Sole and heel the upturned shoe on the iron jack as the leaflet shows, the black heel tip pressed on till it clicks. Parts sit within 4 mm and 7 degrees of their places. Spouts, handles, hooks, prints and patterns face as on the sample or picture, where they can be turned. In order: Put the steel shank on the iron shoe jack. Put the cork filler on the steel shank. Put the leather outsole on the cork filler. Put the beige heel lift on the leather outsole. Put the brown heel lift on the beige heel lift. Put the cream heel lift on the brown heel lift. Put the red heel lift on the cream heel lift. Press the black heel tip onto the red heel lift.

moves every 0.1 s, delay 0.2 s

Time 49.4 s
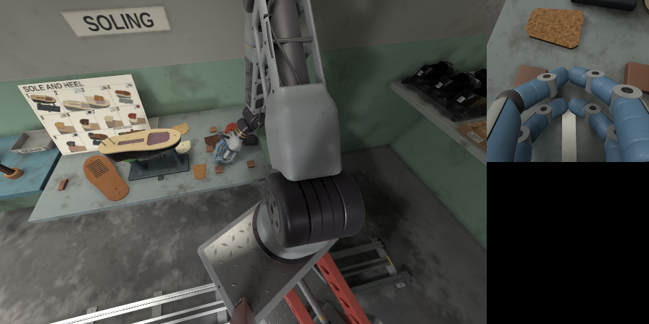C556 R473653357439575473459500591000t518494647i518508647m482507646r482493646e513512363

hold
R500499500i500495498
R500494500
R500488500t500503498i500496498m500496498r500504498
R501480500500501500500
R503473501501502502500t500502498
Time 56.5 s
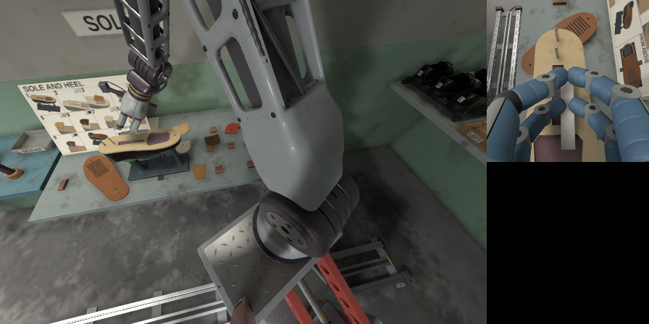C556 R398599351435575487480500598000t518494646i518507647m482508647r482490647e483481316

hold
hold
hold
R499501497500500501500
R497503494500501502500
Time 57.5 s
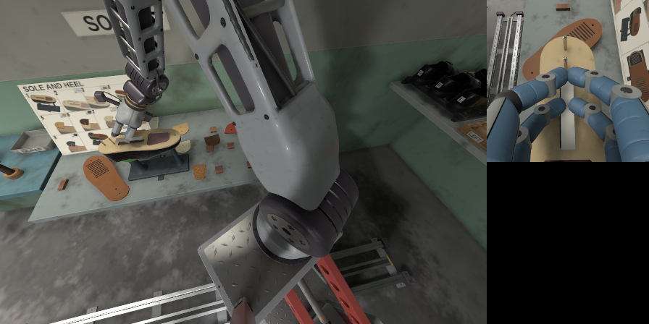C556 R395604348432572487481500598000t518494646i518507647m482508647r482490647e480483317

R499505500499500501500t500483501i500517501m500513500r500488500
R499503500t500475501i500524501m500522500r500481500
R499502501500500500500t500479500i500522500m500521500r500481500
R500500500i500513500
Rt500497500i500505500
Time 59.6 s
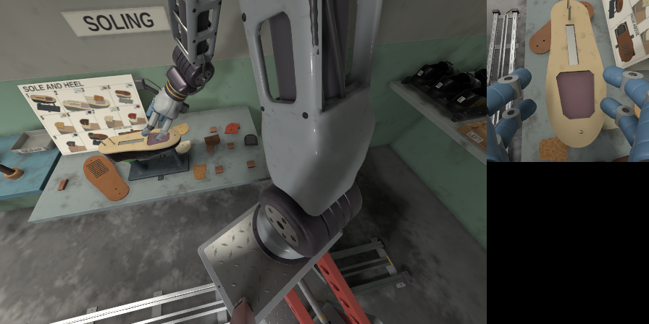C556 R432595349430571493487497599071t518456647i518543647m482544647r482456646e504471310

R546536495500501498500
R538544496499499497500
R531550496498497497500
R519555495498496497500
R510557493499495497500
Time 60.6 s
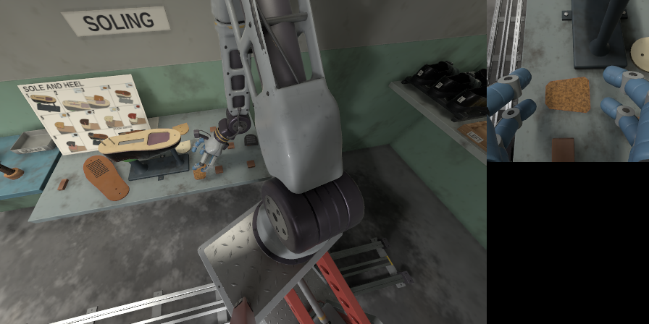C556 R454640343435574487480500598071t518456647i518543647m482544647r482456646e496498348

R493515498
R497508499
hold
hold
hold
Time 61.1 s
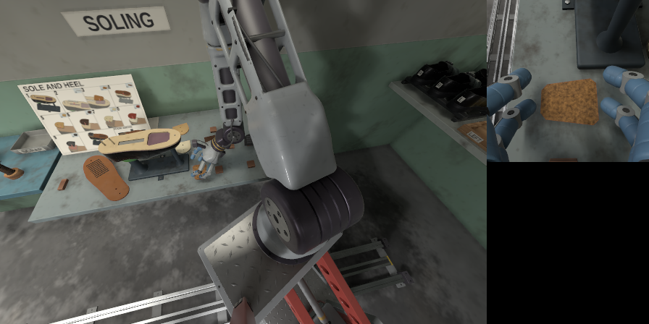C556 R451647343435574487480500598071t518456647i518543647m482544647r482456646e491506352

hold
R498504501
R497509501
R498512500500500499500
R500511499
R500509500
R500508500
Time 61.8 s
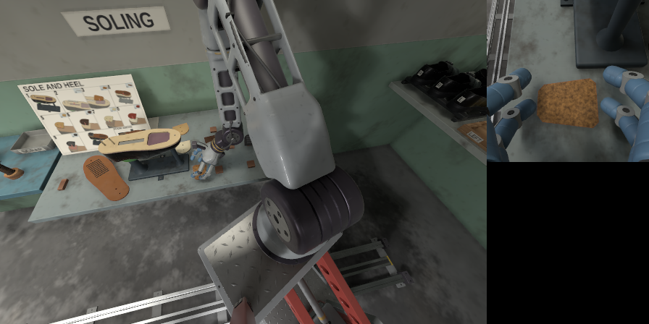C556 R450650343435575487480500598071t518456647i518543647m482544647r482456646e489509354

R500505500
hold
hold
Rt500503500i500497500m500496500r500504500
Rt500507500i500493500m500493500r500507500
Rt500510500i500490500m500490500r500510500
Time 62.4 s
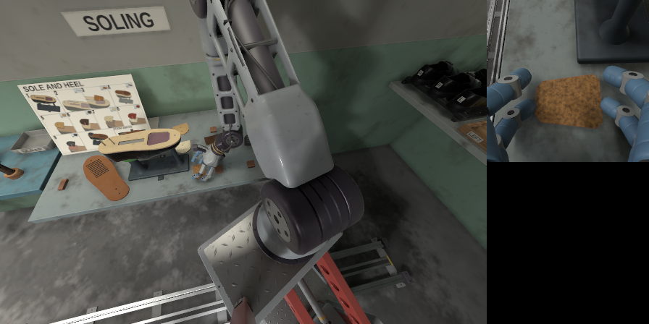C556 R450653343435575487480500598071t518456647i518543647m482544647r482456646e489511355

Rt500502500i500497500m500496500r500504500
Rt500509498i500487498m500485498r500516498
Rt500517496i500476494m500474494r500527494
Rt500522494i500469490m500466490r500534490
Ri500478492r500534490
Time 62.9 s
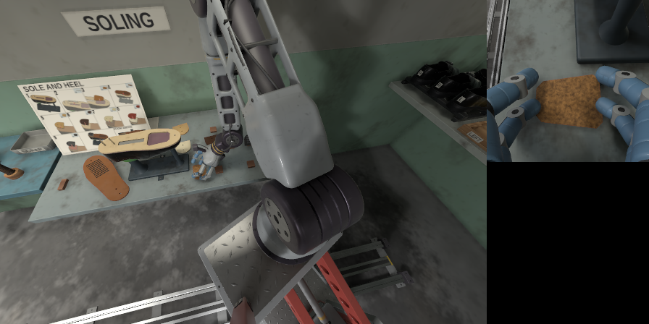C556 R450653343435575487481500598049t518467646i518532646m482538647r482462647e489511355

Rt500489503i500516504m500493500r500507500
Rm500492500r500508500
Rm500491500r500509500
Rm500490499r500510499
Rm500489499r500511499
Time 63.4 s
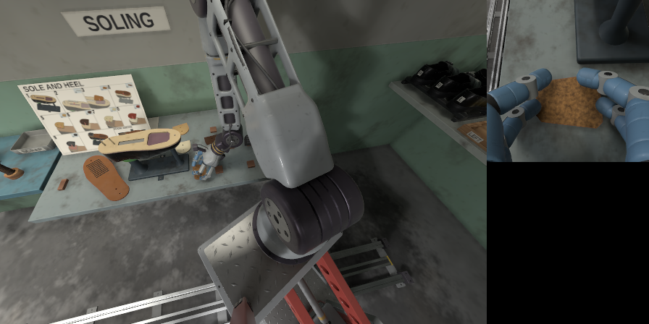C556 R450653343435575487481500598041t518470646i518527645m482538647r482462647e489511355

Rm500487499r500512499
R499497500m500486498r500514498
R500491499m500485498r500515498
R501483495500497500500m500484497
R502477491500494500500m500483497r500517497
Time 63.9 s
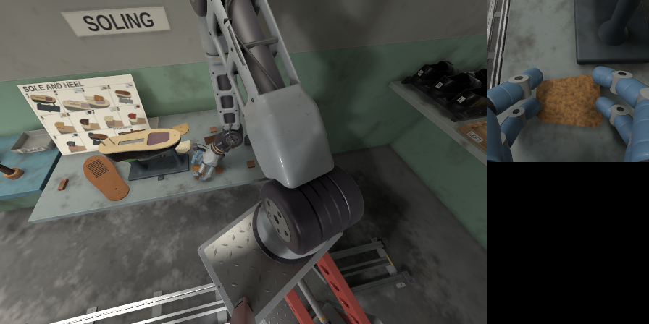C556 R450651343435575487481500598048t518468646i518532646m482538647r482462647e489509354

R503472486500490500500m500482497r500518497
R503467482500486500500m500481496r500519496
R503463480501483500500m500480496r500520496
R502459480502482500500r500521496
R501457482502481500500m500478495r500522495
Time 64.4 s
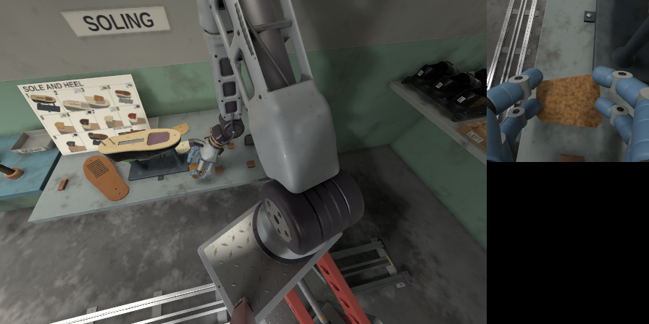C556 R451636335439575476462499593048t518468646i518532646m482538647r482462647e493495343

R498456485502480500500r500523495
R495457489502480500500m500476494r500524495
R492457493502481500500r500525494
R488458497501481500500m500475493r500526494
R485459501501480500500m500474493r500527493
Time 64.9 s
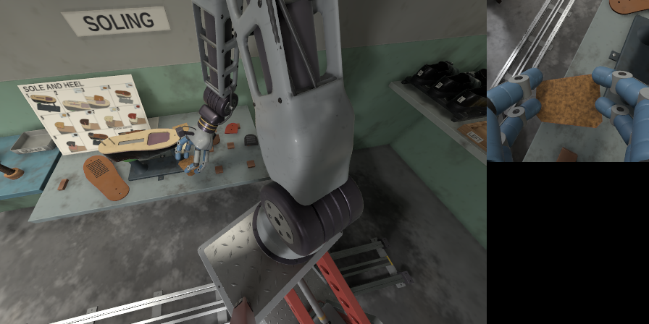C556 R450614328449577460434496575048t518468646i518532646m482538647r482462647e499478323

R482461505500480499500m500473492r500528493
R481464508499480498500m500472492r500529492
R479470511499481497500m500471492r500530492
R479475512498481497500m500470491r500531491
R479481513498481498500m500469491r500532491
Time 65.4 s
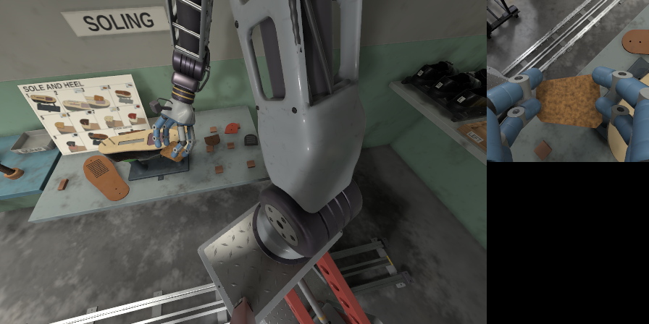C556 R442596330468578446413497549048t518468646i518532646m482538647r482462647e498475315

R479486514498481498500m500468490r500533490
R479493515498481499500m500467490r500534490
R480498516498481499500r500535489
R482504516498481500500m500465489r500536488
R484508516498481500500r500537488
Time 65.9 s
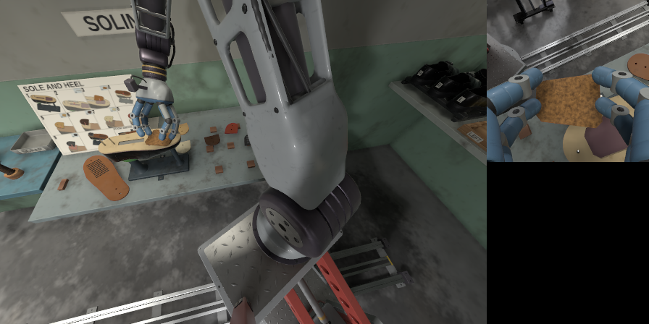C556 R432589337490577436401501517048t518468646i518532646m482538647r482462647e486482321

R487513515498482500500m500464488r500538487
R489516514499484500500m500463487r500539487
R492517511499487501500m500462487r500540486
R494516509499490501500m500461487
R497514506499493501500r500541486
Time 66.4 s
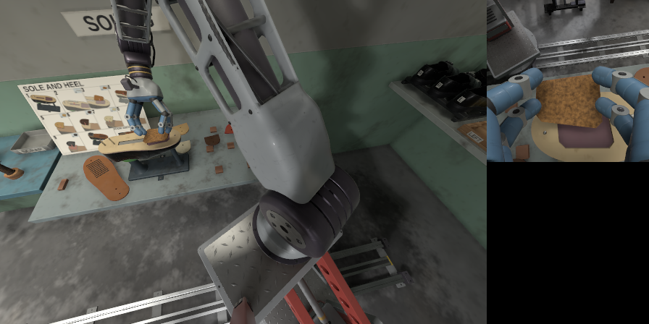C556 R426595345509575434401501487048t518468646i518532646m482538647r482462647e474495330

R498512504499496501500m500460486
R499507502500498500500m500459486r500542485
R500503501r500543485
Rm500458485
hold
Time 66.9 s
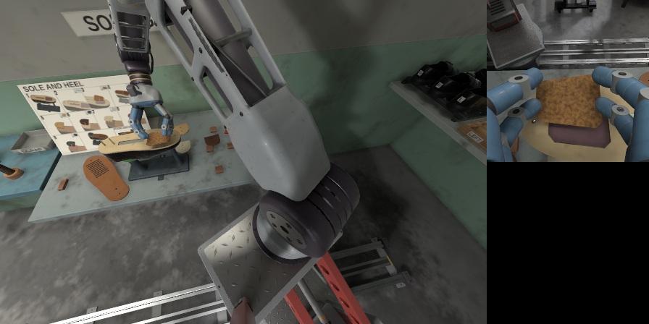C556 R425600347514574434402500480048t518468646i518532646m482538647r482462647e471500332

hold
R497500503
R494501507501500501500
R491503511502500501500
R490506512504500502500
R492509509
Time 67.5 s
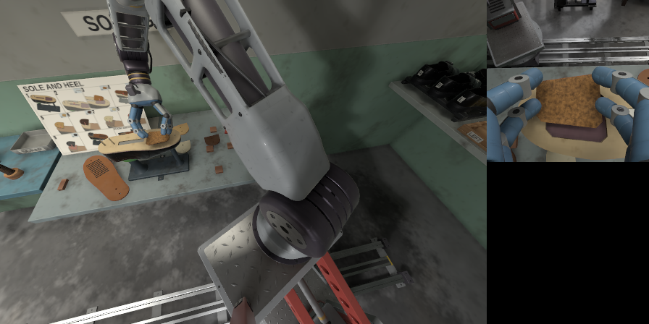C556 R423601349513575435402500480048t518468646i518532646m482538647r482462647e470501333

R495509505
R498508502
R499506501
R500505500
R500504500
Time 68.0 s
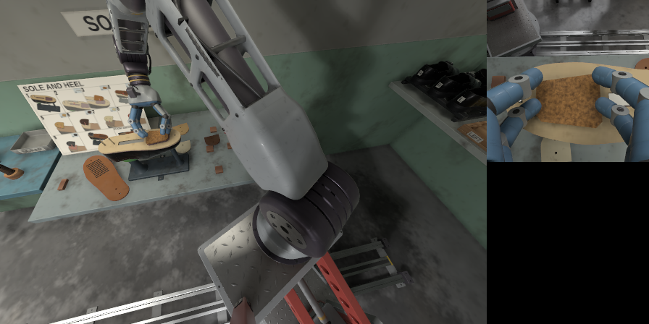C556 R421605352512577437402499480048t518468646i518532646m482538647r482462647e468504335

hold
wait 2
R500501500t500494500i500506500m500462487r500538487
Rt500491500i500509500m500465489r500535489
Rt500488500i500512500m500469491r500531491
Rt500489500i500512500m500474493r500527493
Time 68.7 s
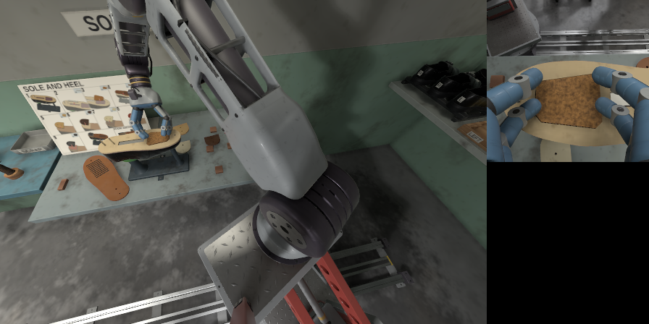C556 R421606352512577437402499480053t518465646i518534646m482538647r482462647e468505335

Rt500489500i500512500m500479495r500522495
Rt500489500i500512500m500485497r500516497
Rt500489500i500512500m500492499r500509499
Rt500489500i500512500m500499501r500502501
Rt500489500i500512500m500508503r500493503
